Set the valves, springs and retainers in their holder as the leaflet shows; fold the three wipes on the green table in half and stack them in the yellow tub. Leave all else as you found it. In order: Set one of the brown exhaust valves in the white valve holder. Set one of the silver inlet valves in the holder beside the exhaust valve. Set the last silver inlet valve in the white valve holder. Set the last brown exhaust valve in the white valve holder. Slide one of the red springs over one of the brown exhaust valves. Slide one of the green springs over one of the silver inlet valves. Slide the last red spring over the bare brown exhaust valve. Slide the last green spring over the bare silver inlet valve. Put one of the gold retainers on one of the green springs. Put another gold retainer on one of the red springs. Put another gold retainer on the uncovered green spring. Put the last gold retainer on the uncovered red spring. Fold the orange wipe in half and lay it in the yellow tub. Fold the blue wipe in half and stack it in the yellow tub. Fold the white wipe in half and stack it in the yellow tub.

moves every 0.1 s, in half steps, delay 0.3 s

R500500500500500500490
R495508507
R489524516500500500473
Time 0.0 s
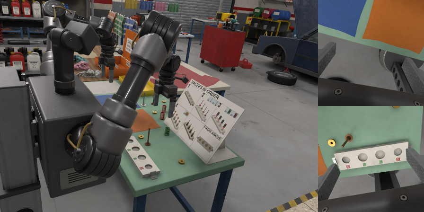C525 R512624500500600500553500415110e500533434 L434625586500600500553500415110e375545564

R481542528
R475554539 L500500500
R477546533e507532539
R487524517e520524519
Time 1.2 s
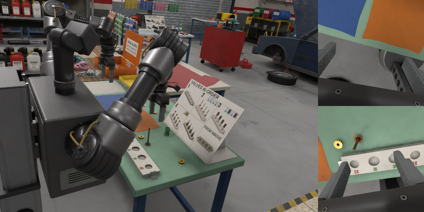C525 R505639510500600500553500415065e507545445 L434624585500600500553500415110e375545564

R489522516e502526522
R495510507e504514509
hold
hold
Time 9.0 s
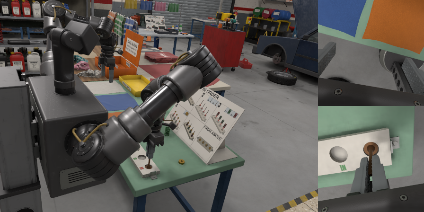C525 R503664469500600500553500415006e531553430 L434625586500600500553500415110e375545564

R500502498
hold
R500502500
R500504500
R500500500
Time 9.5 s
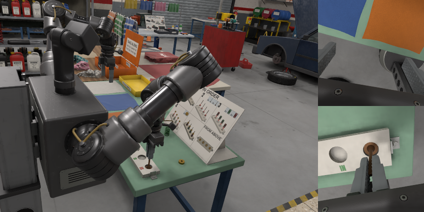C525 R503664469500600500553500415006e531554430 L434625586500600500553500415110e375545564

hold
hold
hold
hold
hold
R500500500500500500530
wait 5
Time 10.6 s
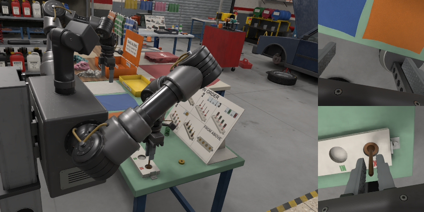C525 R503664469500600500553500415025e531554430 L434625586500600500553500415110e375545564

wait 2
R500484500
R500464500
R500442500
R500432498
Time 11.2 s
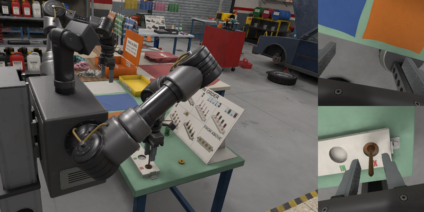C525 R503664469500600500553500415036e531554430 L434625586500600500553500415110e375545564

R500432498
R500440500
R500454500e481470475
R500470500e485478482
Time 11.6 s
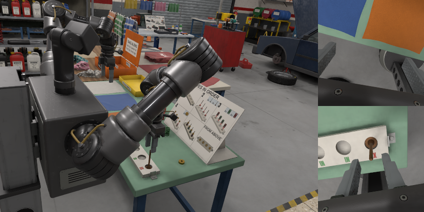C525 R503652469500600500553500415036e529547424 L434625586500600500553500415110e375545564

R500484500
hold
hold
hold
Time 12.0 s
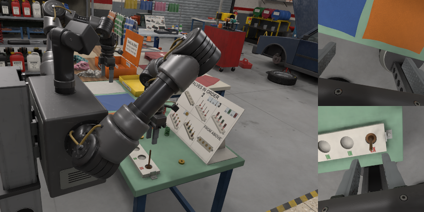C525 R502643469500600500553500415036e525541418 L433625586500600500553500415110e375545564

R510500490500508500500
R523500480500516500500
R535500467500524500500
R542500460500530500500
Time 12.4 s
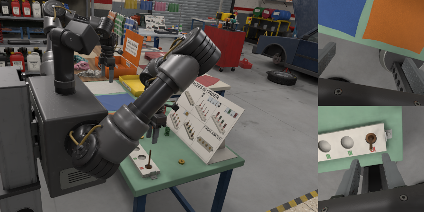C525 R503643469500600500553500415036e525541418 L434625586500600500553500415110e375545564

R547500455500532500500
R547500455500532500500
R547500455500534500500e517504446
R547500455500534500500
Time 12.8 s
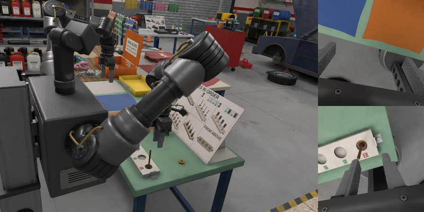C525 R510643462500600500536500407036e529541411 L434625586500600500553500415110e375545564

R547500457500532500500
R547500457500534500500
R547500457500534498500
R547500457500534498500
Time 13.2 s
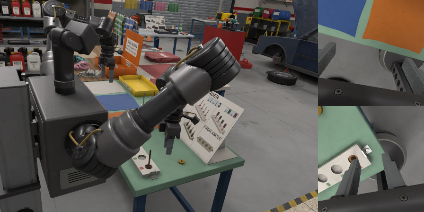C525 R520643452500600500513500401036e533543399 L434625586500600500553500415110e375545564

R545500457500532500500
R547500457500532500500e519526446
R547500457498532500500e517528450
R545500457498532500500e518530452
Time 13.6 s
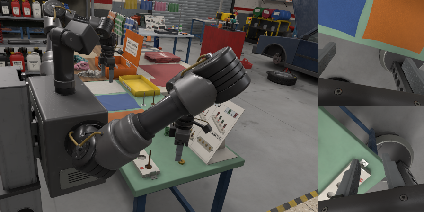C525 R530643444500600500489500401036e536545388 L434625586500600500553500415110e375545564

R542500460500532498500e518532454
R536500465500528498500e513526459
R530500472500520500500
R521500482500512500500
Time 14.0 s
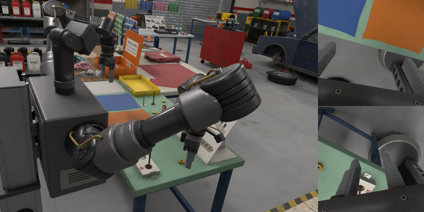C525 R539643435499600500466500406036e540551377 L434625586500600500553500415110e375545564

R510498490500508498500
hold
R500500500500500500500
hold
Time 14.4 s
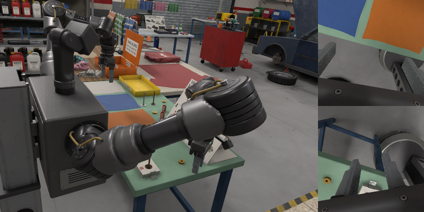C525 R545643429500600500454500411036e542555370 L434625585500600500553500415110e375545564

R500500500
R500498500 L500498500
R498490500e501490504 L500490500e500490500
R498480500e501480504 L500482500e500480500
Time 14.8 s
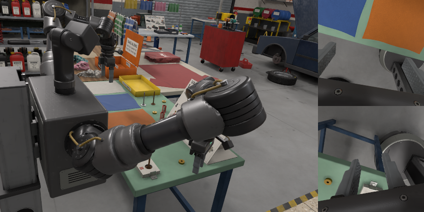C525 R545643429500600500453500412036e542555369 L434625586500600500553500415110e375545564

R500472500e500470502 L500472500e500470502
R500464500e500462502 L500464498e500464502
R500454500e498454502 L500452500e500456500
R500446500e498452500 L500446500e499452496
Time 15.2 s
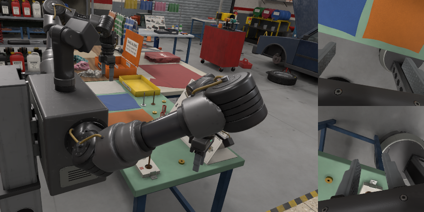C525 R545640429500600500453500412036e541553369 L434622586500600500553500415110e375543564

R500444500e496452499 L500446500e501450494
R500450500e498454500 L500452500e499454496
R500458498e500456502 L500456500e500456500
R500456500e500456502 L500454500e500454500
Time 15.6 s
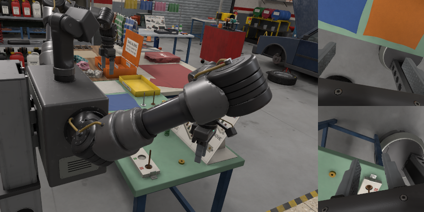C525 R545630429500600500453500412036e541544369 L434612586500600500553500415110e375534564

R500456500e500456502 L500456500e500456500
R500456500e500456502 L498456500e500456500
R500456500e500456502 L498456498e500456500
R500456500e500456502 L500456498e500456500
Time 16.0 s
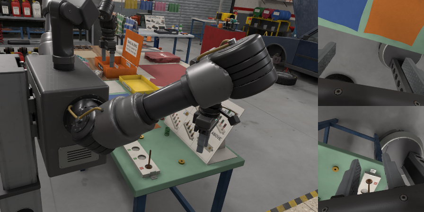C525 R545621429500600500453500412036e541535369 L434602586500600500553500415110e375524564

R500456500e500456502 L500456500e500456500
R500454500e500456500 L500454500e500456500
R500456500e500456502 L500456500e500456500
R500458498e500456502 L500456500e500456500
